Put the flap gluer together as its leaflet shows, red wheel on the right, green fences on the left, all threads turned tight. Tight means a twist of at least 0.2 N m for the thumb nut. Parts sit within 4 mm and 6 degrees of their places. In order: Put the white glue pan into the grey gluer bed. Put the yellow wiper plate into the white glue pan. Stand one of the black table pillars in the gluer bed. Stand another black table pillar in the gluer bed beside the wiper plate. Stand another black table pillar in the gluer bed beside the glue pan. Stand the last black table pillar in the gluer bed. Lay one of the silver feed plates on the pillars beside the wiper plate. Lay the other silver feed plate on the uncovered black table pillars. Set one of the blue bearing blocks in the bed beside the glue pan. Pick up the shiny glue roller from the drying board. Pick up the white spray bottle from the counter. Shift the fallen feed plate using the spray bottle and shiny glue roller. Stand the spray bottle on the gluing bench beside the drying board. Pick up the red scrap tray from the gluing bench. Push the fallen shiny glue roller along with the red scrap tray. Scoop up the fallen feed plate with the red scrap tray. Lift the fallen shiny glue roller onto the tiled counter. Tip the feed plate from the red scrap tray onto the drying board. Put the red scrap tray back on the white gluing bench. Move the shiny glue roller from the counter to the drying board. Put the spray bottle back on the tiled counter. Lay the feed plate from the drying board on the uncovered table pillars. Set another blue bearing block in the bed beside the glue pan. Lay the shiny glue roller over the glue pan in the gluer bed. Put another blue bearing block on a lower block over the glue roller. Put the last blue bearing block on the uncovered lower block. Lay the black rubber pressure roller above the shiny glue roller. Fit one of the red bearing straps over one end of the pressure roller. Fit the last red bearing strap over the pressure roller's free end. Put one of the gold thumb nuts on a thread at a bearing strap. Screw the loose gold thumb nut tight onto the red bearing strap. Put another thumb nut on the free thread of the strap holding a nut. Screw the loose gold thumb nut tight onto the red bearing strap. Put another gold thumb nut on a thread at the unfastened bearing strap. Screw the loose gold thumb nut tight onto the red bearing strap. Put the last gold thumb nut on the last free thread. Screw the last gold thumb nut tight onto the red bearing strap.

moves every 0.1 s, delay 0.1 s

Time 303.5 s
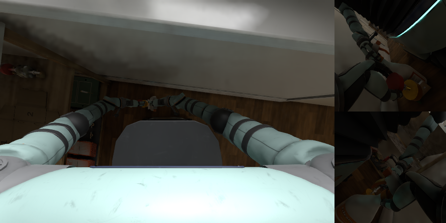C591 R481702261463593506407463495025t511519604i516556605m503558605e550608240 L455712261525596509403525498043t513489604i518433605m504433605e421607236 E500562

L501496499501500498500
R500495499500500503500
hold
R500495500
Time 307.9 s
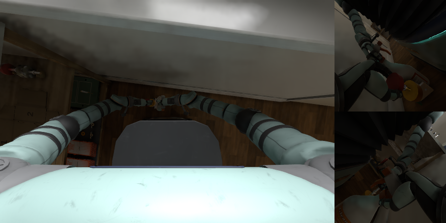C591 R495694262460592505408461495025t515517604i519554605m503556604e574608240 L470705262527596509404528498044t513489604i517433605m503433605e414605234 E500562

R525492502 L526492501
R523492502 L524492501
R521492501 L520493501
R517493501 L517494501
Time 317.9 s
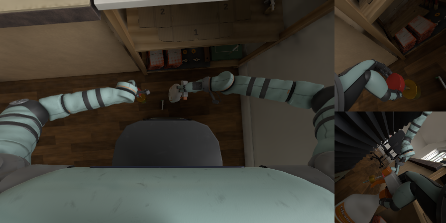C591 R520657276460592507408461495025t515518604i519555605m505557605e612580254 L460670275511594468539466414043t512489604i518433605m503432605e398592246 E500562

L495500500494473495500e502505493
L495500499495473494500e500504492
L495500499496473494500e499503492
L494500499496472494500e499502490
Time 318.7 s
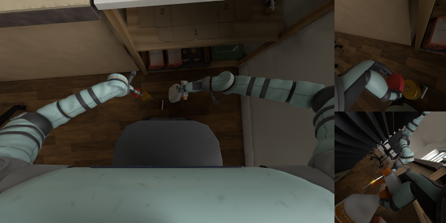C591 R521657276460592507408461495025t515518604i519555605m505557605e612580254 L456672275553583483579445475043t512489604i518433605m503432605e397595236 E500562

L497500498500482495500e507511474
L498498498500490497500
hold
hold
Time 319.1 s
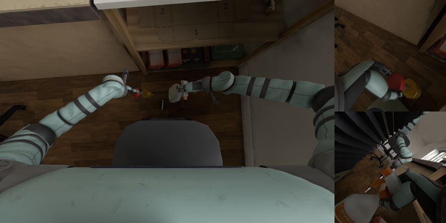C591 R520656276460592507408461495025t515518604i519555605m505557605e612580254 L456672275560580495579439494043t514488604i518433605m503432605e398597227 E500562

hold
Rt502535485
hold
R500495499
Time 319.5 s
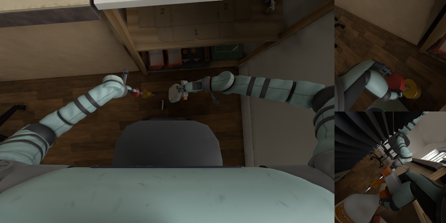C591 R520656276460592507408461495025t514518604i519555605m505557605e612580254 L456672275560580494579440493043t514488604i518433605m503432605e398597227 E500562

hold
R500496499
L499498500500499499500
hold
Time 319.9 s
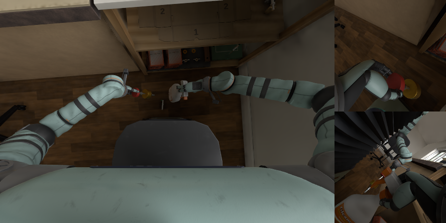C591 R520656276460592507408461495025t514518604i519555605m505557605e612580254 L456672275560580494579440493043t514488604i518433605m503432605e398597227 E500562

L500497499 B499500500
Lt502463488 B490500500
B477500500
R500494497 B468500500
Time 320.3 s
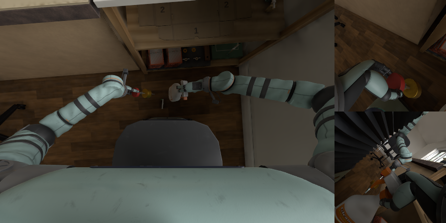C591 R520656274460592506408461495025t513518604i518555605m505557605e612579254 L456673274560579494579439494043t514488604i518433605m503432605e398597226 E500562

B468500500
B479500500
hold
hold
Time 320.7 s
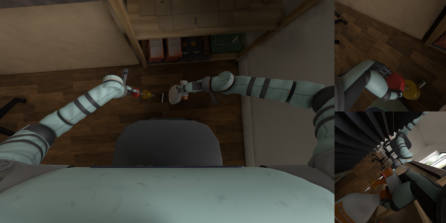C590 R520656277460592507408461495025t513518604i519555605m505557605e612581257 L456672276560580495579439494043t514488604i518433605m503432605e398598229 E500562

hold
hold
hold
Rt505535485m499487494
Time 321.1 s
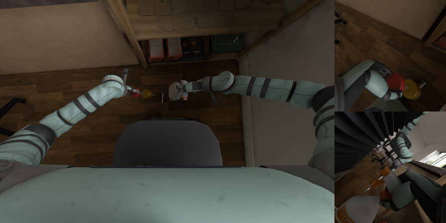C591 R520656276460592507408461495025t513518604i519555605m505557605e612580254 L456672275560579495579439494043t514488604i518433605m503432605e398597227 E500562

hold
hold
hold
hold
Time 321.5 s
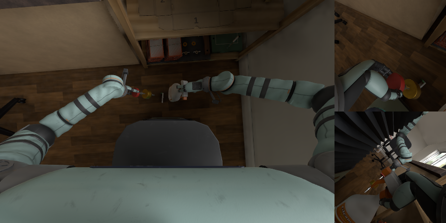C591 R520656276460592507408461495025t514518604i518555605m503557604e612580254 L456672275560579495579439494043t514488604i518433605m503432605e398597227 E500562

R499500498 L500501499
R498505498 L501506498e509507495
R496510497500501500500 L502512498e514510491
R495513496500501499500 L502516497t501463488
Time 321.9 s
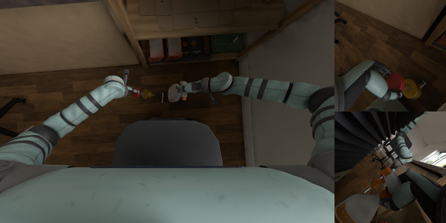C591 R520659275461592507408461495025t514518604i518555605m503557604e611582254 L456675275561579495579439494043t514488604i518433605m503432605e400598225 E500562

R494516495501501499500 L502519496
R494519495501501499500 L503521496
R494519495500501499500 L503521496501500500500
R494519494500501499500 L503521496
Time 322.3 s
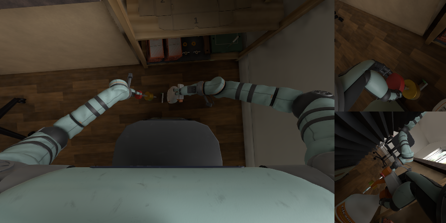C591 R517669273463592507407463496025t515518604i518555605m503557604e606588251 L457685273561579495579439494043t512488604i518433605m503432605e405602224 E500562

R494519495500501499500 L503520496500500500500
R494518495500502499500 L502520497
R493518495501502499500 L503521497
R493519495501501499500t502535485 L503521496501500500500
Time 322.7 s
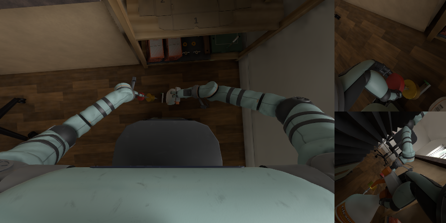C591 R514679271465593508406465499025t515518604i518555605m503557604e599595248 L459696272560580495580440494043t512488604i518433605m503432605e411605225 E500562

R494519495500501499500 L502521496e515505510
R494519496500501498500 L503521497500500501500e516505512
R494519495501501498500 L503520497
R494519495501501499500 L502520497t504463488
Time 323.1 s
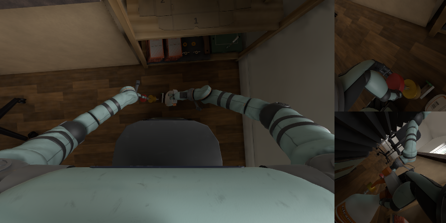C591 R511690269467594508406467500025t514518604i518555605m503557604e590601244 L460707271559581495580441494043t512488604i518433605m503432605e418607229 E500562

R494516495500501499500 L502519497
R495514495500501499500 L503516497
R496510497 L502511497
R497506498 L501506499
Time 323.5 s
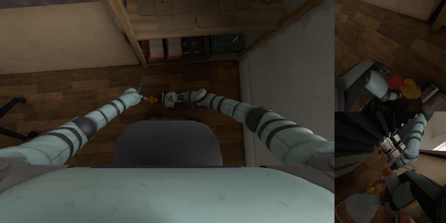C591 R508698267469595509405468501025t514518604i518555605m503557604e581606241 L462716269559581495580441494043t512488604i518433605m503432605e426609232 E500562

L500502499
hold
R501496500
R501496500500501500500
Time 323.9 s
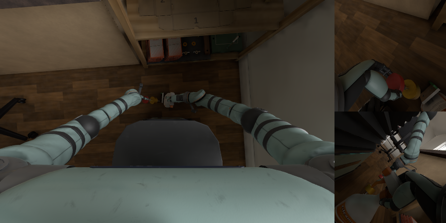C591 R508700267469595509405469501025t514518604i518555605m503557604e578607240 L462718269559581495580441494043t512488604i518433605m503432605e429609233 E500562

hold
R500496499501500500500
hold
hold
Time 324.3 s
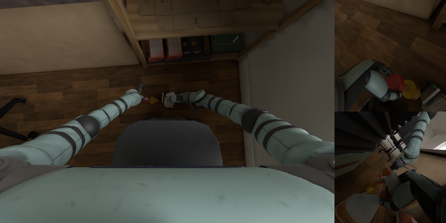C591 R508700267469595509405469501025t514518604i518555605m503557604e578607240 L462718269559581495580441494043t512488604i518433605m503432605e429609233 E500562

R500497500t501535485 L502497500501501500500
R498497499 L504498500t505463488
R497497499 L505498500
R498497499 L505497499
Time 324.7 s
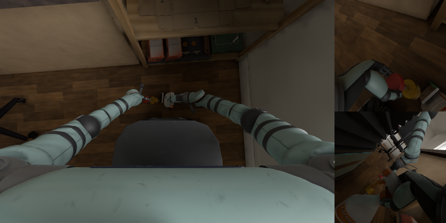C591 R507700267469595509405469501025t513518604i518555605m503557605e577607240 L463718269558581495581441492043t513488604i518433605m503432605e430609233 E500562

R498497499 L505497499
R498497498 L505498500
R498497498 L505498500501500500500
R498497499 L505497500
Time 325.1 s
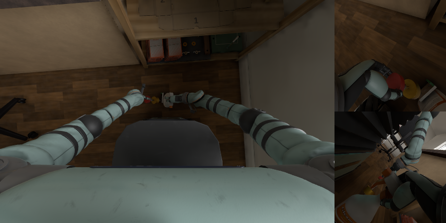C591 R506701267469595509405469501025t512518604i518555605m503557605e576607239 L465718269558581495581441492043t514488605i518433605m503432605e432609234 E500562

R497496500 L503497499
R497496500 L502497499
R498496500 L502496499
R498496500
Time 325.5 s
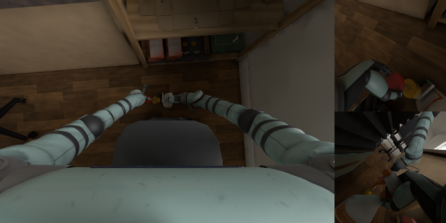C591 R505701267469595509405469501025t512518604i518555605m503557605e575607239 L467718269558581495581442492043t514488605i518433605m503432605e433610234 E500562

R497496500 L501497500
R497496500 L502497500t502463488
R497496500 L502496500
R497496499 L502496499
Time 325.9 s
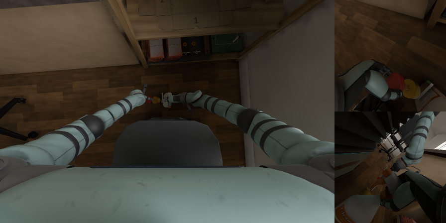C591 R504701267470595509405469502025t512518604i518555605m503558605e574608240 L467718269558581495581442492043t514488605i518433605m503432605e433610234 E500562

R497496499t505535485m501486494
R498496500 L502497499
R499496500
L501497500
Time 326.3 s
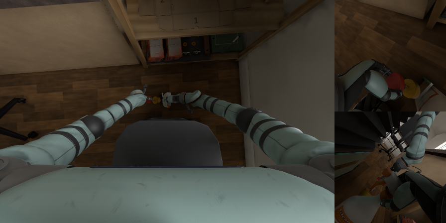C591 R503701267470595509405470501025t511518604i518555605m503558605e574608240 L468718269558582495581442492043t514488605i518432605m503432605e433610233 E500562

hold
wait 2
R500494499 L500496499
R499493499 L501494499t501463488i499524494m502516496
R499491500 L501492500
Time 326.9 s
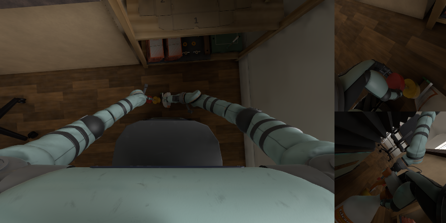C591 R503701267470595509405470502025t511518604i518555605m503558605e574608240 L468717269558582495581442492043t514488605i518432605m503432605e433610233 E500562

R499489500t506535485 L500490500
R499488500 L500489499
R499488500 L500489499
R499488499 L501490500e493499501
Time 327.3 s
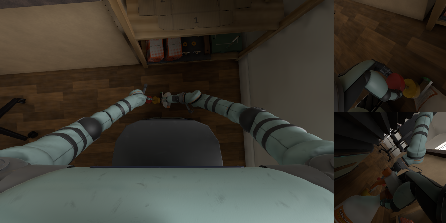C591 R502698267470595509405470502025t512518604i518555605m504558605e577607241 L468715269557582495581443492043t513488605i518433605m505432605e430610231 E500562

R499489499 L501491500e493499502
R499490500 L500492499
R500492500 L501494499
R500494500 L501495500
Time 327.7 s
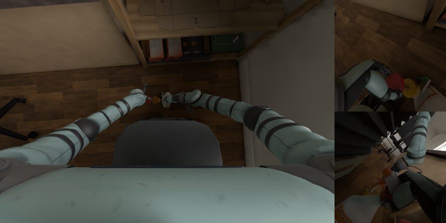C591 R502695267470595509405470502025t512518604i518555605m504557605e580606242 L468712269557582496582443492043t513488605i518433605m505432605e427609230 E500562

hold
hold
R499495499
R499494499 L500496499
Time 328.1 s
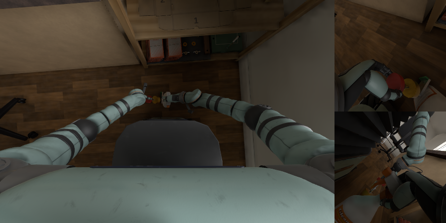C591 R502695267470595509405470502025t512518604i518555605m504557605e580605243 L468711269557582495581443492043t513488605i518433605m505432605e427609230 E500562

R500492500t506535485 L500494499
R500491500 L501493500
R500490499 L501492500
R500490499 L500491499
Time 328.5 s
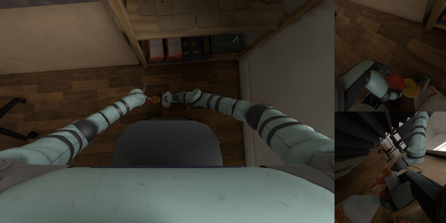C591 R502693267470595509405470502025t513518604i518555605m504557605e581605243 L468710269557582496581443492043t513488605i518433605m505432605e426609229 E500562

R500489499 L500490500
R500488500 L500490500
R500488500 L501490499
R499489499 L501490499t503463488i499523495m500515496
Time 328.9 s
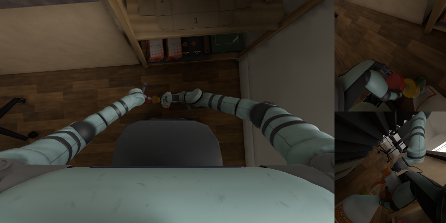C591 R502691267470595509405470502025t514518604i518555605m504557605e584603245 L468707269557582496582443492043t513488605i518433605m505432605e424609228 E500562

R500489500 L500491500
R500489500 L500491500
R500490500 L501492499
R499491500 L500493499
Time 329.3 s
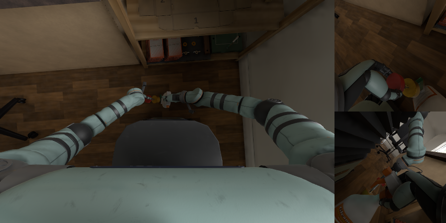C591 R502688267470595509405470502025t514518604i518555605m504557605e586602247 L468704269557582496581443492043t513488605i518433605m505432605e422609226 E500562

L500494500
R500494499
L501496499
hold
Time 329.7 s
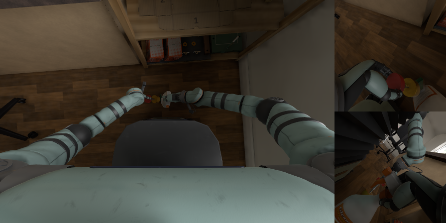C591 R502686267470595509405470501025t514518604i518555605m504557605e587601248 L468703269557582495582443492043t513488605i518433605m505432605e421608226 E500562

L500497500
hold
hold
hold
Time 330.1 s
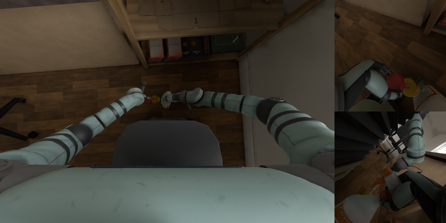C591 R502686267470595509405470501025t514518604i518555605m504557605e587601248 L468703269557582495581443492043t513488605i518433605m505432605e421609226 E500562

R499494500 L500496499
R499492500 L500494499
R500489500 L500491500
R500486499 L500488500
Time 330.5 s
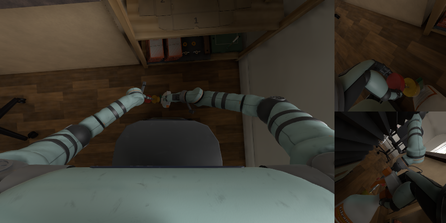C591 R502685267470595509405470502025t514518604i518555605m504557605e588600249 L468701269557582496582443492043t514488605i518433605m505432605e421608225 E500562

R500485500 L501486499
R500483500 L501485499
R499481499 L500483499e499500490
R499480499t503536485 L500482500e499500489
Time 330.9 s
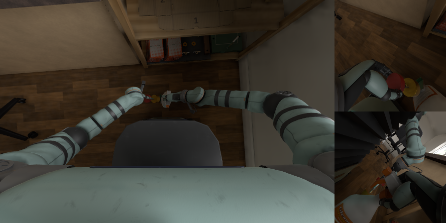C591 R502680267470595509405470502025t514518604i518555605m504557605e591597252 L468696269557582495582443492043t514488605i518433605m505432605e419608223 E500562

R499480500 L501481499e496499494
R500480500 L501481499e495499495
R500479499 L501481499e499500491
R499480500 L501482500e503501488
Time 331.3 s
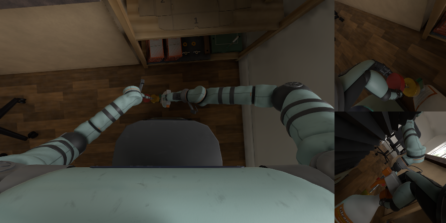C591 R502673267470595509405470502025t514518604i518555605m504557605e594592258 L468689269557582496582443492043t514488605i518433605m505432605e418608219 E500562

R499481500 L500483500e502501491
R499482499 L500484499
R499484500 L500486499
R500486500 L500488500e504500494
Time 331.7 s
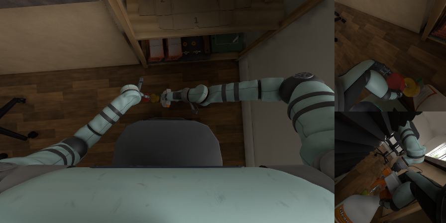C591 R502666267470595509405470502025t514518604i518555605m504557605e595588263 L468682269557582496581443492043t514488605i518433605m505432605e418608214 E500562

R500489499 L501491500e507501493
R499492499 L501494499e506501495
R499494500 L500496499
hold
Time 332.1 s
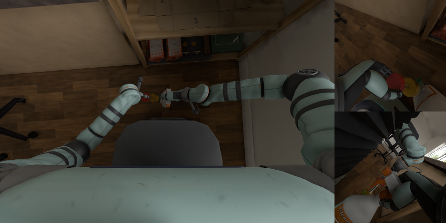C591 R502664267470595509405470502025t514518604i518555605m504557605e596586265 L468680269557582495581443492043t514488605i518433605m505432605e421608211 E500562

hold
R500496499 L501497499
hold
hold
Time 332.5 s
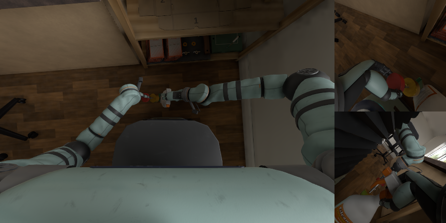C591 R502664267470595509405470501025t514518604i518555605m504557605e596585266 L468680269557582496581443492043t514488605i518433605m505432605e421608211 E500562

Lt504461486i499526494m500518496
L499500500t502484493i500513495m499512498
Lt501490496i500512495m499509499
Lt497515508i501496503m499496504
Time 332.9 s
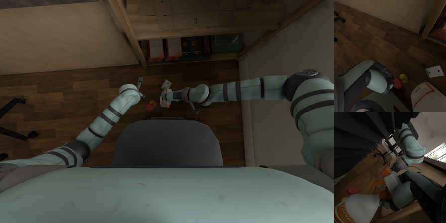C591 R502664267470595509405469501025t514518604i518555605m503557605e596586265 L468680269558581495581442492000t515456596i517451602m504451601e421608211 E500562

Rt502535485 L500498499t498514508m499497504
Lt498511507i501498503m500499504
Lt499502503i500502501m500503501
Lt500497501i500505500m500505500
